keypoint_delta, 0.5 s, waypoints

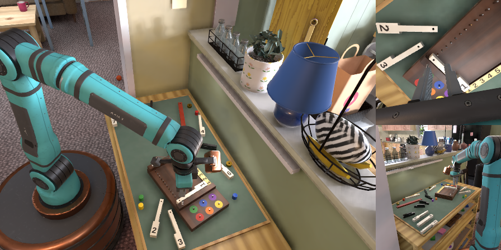R 19 762 492, 0 100 0, -10 0 99, 23. Camera 863, 4 68 73, 100 -5 0

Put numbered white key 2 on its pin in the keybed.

R473496487473500506528500493
